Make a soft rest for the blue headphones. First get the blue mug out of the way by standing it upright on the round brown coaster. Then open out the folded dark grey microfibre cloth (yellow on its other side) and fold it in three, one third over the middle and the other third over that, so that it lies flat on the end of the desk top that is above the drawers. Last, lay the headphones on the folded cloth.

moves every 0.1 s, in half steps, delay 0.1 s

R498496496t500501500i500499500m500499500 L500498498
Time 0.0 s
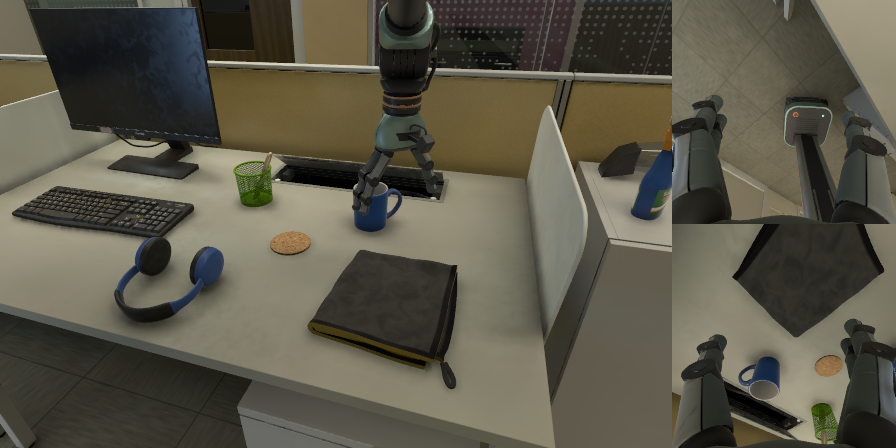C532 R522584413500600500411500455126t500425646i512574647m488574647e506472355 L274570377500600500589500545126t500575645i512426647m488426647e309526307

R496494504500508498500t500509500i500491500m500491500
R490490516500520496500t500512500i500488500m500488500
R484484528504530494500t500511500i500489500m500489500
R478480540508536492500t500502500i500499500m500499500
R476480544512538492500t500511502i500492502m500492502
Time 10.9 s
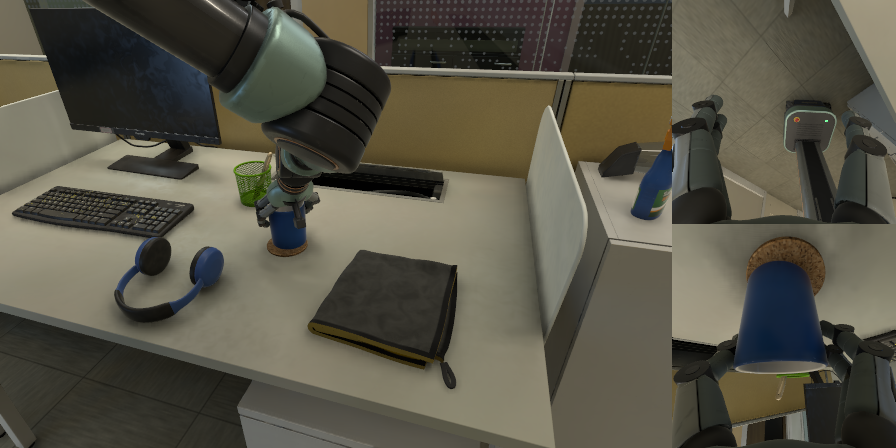C532 R466610446476578558408500462073t500450645i512544647m488538647e495526344 L274591377500600500589500545126t500575645i512426647m488426647e309547307

Ri500513500m500519499
Rt500495500m500515499
hold
hold
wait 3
R500492496
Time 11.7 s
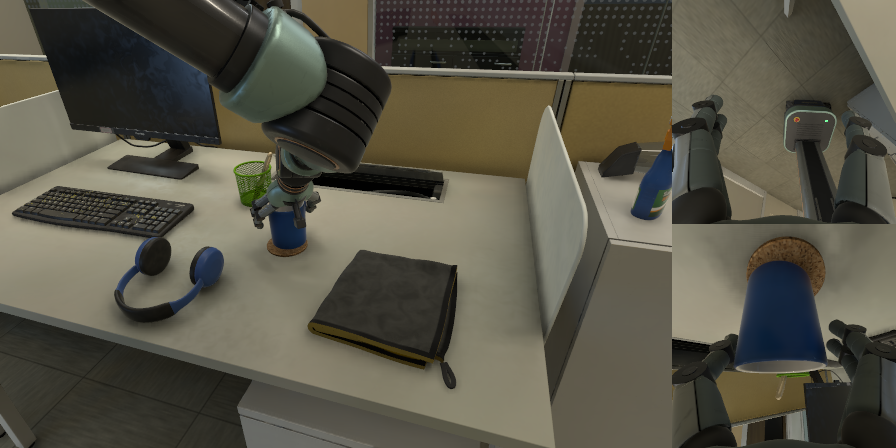C532 R467610446476578558408500462098t500442646i512557647m488557646e495525344 L274591377500600500589500545126t500575645i512426647m488426647e309547307

R504474490490500498500
R508450480480500494500
R512424470464498484500
R514412460450498478500
R526432444444506474500
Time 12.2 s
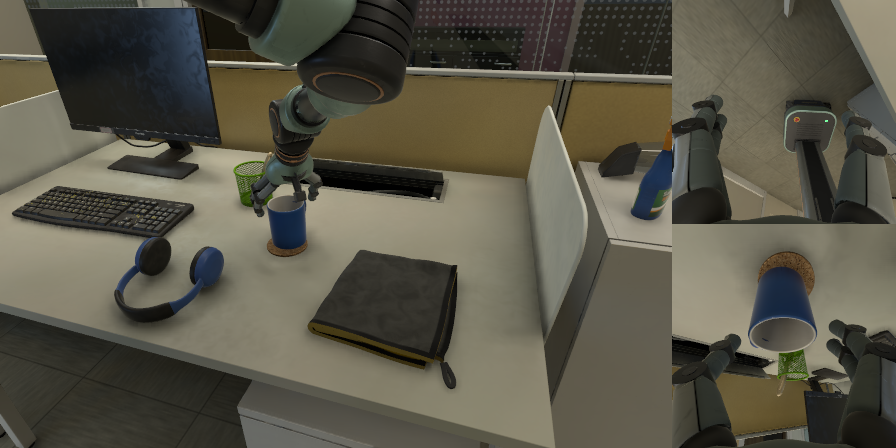C532 R469598441483590541408500461098t500442646i512557647m488557646e502511349 L275590377500600500589500545126t500575645i512426647m488426647e309547307

R540460428444516474500
R552486418450522478500
R554504416458526482500
R546510428466526486500
R534506446476524490500
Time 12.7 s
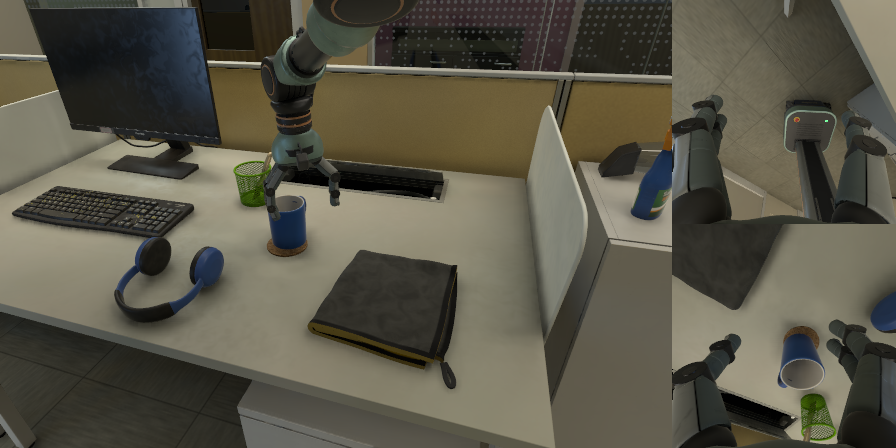C532 R481593421505600498403505478098t500442646i512557647m488557646e504496358 L274591377500600500589500545126t500575645i512426647m488426647e309547307

R518502470488514494500
hold
hold
hold
hold
hold
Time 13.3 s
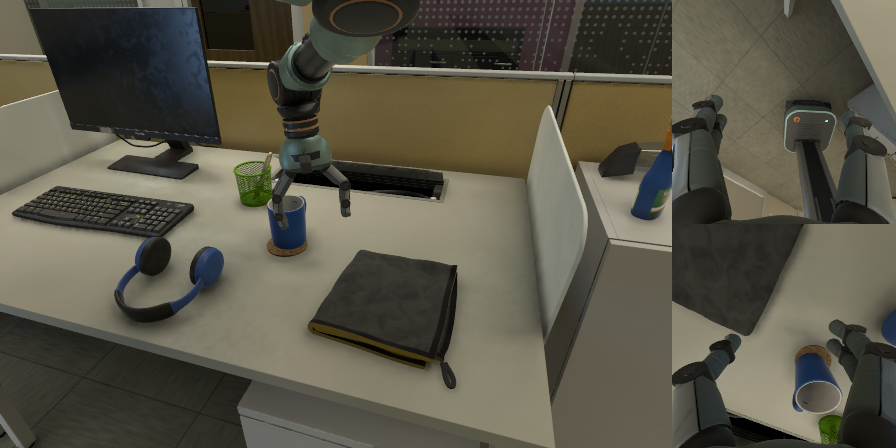C532 R485594416508599489401507485098t500442646i512557647m488557646e504498357 L274591377500600500589500545126t500575645i512426647m488426647e309547307

hold
R502498496
hold
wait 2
R518504484494512504500t500511500i500492500m500491500
R538514472488524508500t500515500i500488500m500488500
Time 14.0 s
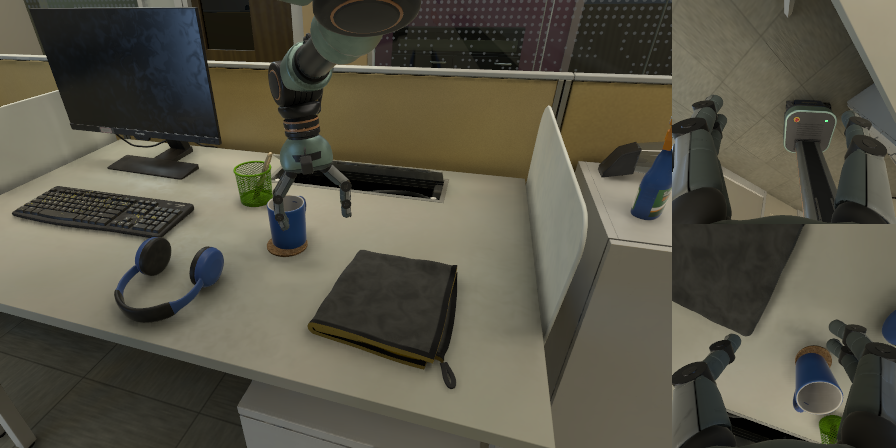C532 R485594416508599489401507485098t500442646i512557647m488557646e504498357 L274591377500600500589500545126t500575645i512426647m488426647e309547307

R556522458486530508500t500513500i500488500m500488500
R568528448486532506500t500506500i500488500m500488500
R574530444490532502500i500488500m500488500
R574532442492532500500t500502500i500488500m500488500
R574532442496530498500t500505500i500490500m500490500
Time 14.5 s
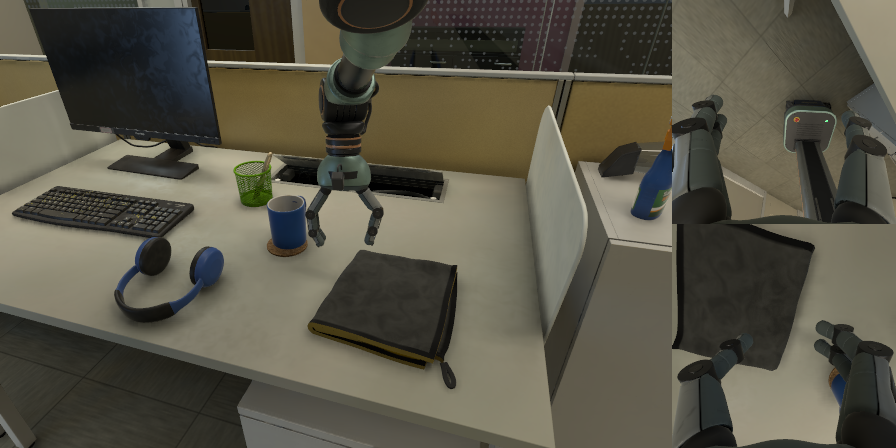C532 R500602405498597477401501512068t500456646i512541647m488541646e505496355 L274591377500600500589500545126t500575645i512426647m488426647e309547307

R572534442502528496500t500508500i500495500m500495500
R562538452510524496500t500507500i500499500m500499500
R546544462516520496500t500504499i500496499m500496499
R526544474520514498500t500503500i500498500m500498500
R508536488522508498500t500503500i500498500m500498500
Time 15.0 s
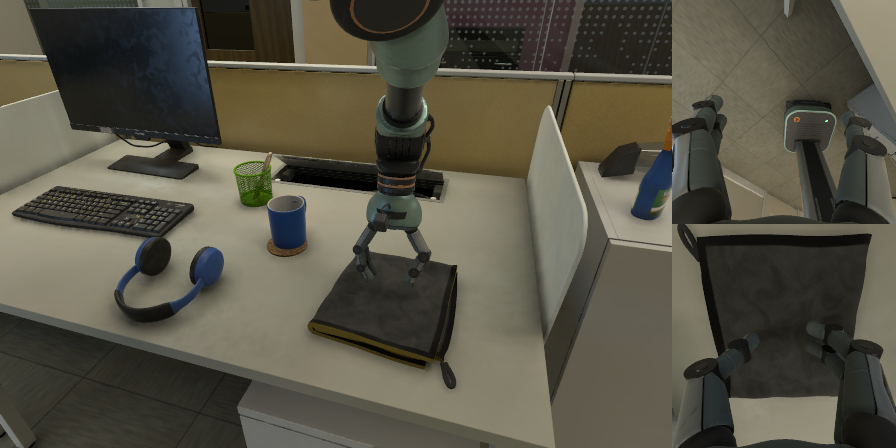C532 R517611393494598481406502535052t500463646i512532647m488532647e507497349 L274591377500600500589500545126t500575645i512426647m488426647e309547307

R498532496522504496500t500510498i500494499m500494499
R496526498520502496500t500501500i500499500m500499500
R498516496512500498500t500506499i500494499m500495499
Rt500498501i500503501m500503501
Rm500504501
